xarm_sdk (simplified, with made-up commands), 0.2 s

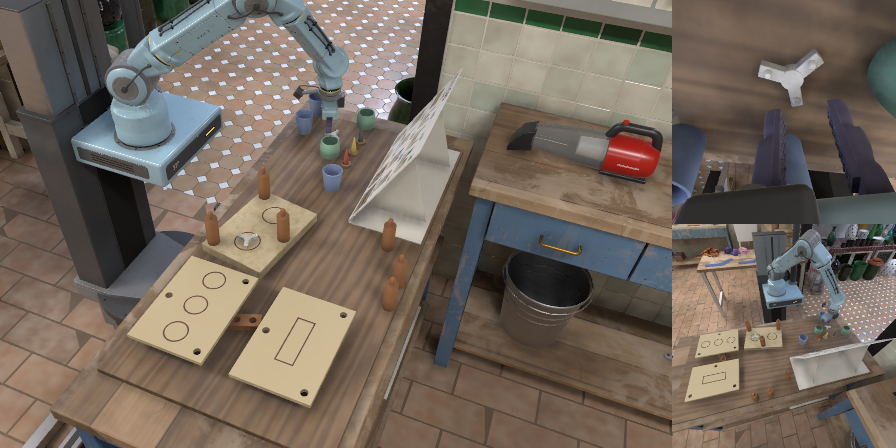R 498 287 60, 1 0 -100, 39 -92 0, 30. Base. Camera 1036 -1125 1049, -24 69 -68, 93 37 4
arm.set_servo_cartesian([497.9, 287.3, 60.4, 179.8, -0.3, 23.0])
arm.set_gripper_position(357)
base.move(0.0, 0.0, 0.0)

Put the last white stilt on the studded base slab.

arm.set_servo_cartesian([496.8, 285.4, 42.4, 179.8, -0.3, 23.0])
arm.set_gripper_position(227)
base.move(0.0, -0.1, 0.0)
